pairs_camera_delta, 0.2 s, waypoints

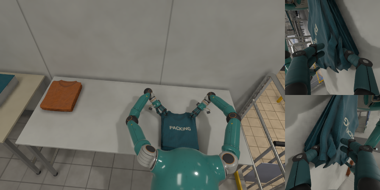R 414 188 1539, -65 76 7, -39 -26 -88, 40, tips 0 -29 145, 12 28 146, -12 28 147. L 179 171 1539, 56 82 6, -41 22 89, 40, tips 0 29 145, 12 -28 146, -12 -28 147. Base. Camera 1332, 4 -67 -74

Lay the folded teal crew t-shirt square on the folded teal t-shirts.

R: position x=+9 y=-2 z=+1 rotation rx=+0.1 ry=+0.1 rz=-0.2 grip=-1 thumb thumb_x=+0 thumb_y=-1 thumb_z=+0 index index_x=+0 index_y=+0 index_z=+0 middle middle_x=+0 middle_y=+0 middle_z=+0 | L: position x=-10 y=-2 z=+2 rotation rx=+0.0 ry=-0.1 rz=+0.0 grip=-1 thumb thumb_x=+0 thumb_y=+0 thumb_z=+0 index index_x=+0 index_y=+0 index_z=+0 middle middle_x=+0 middle_y=+0 middle_z=+0 | base forward=+0 left=+0 turn_left=+0.0
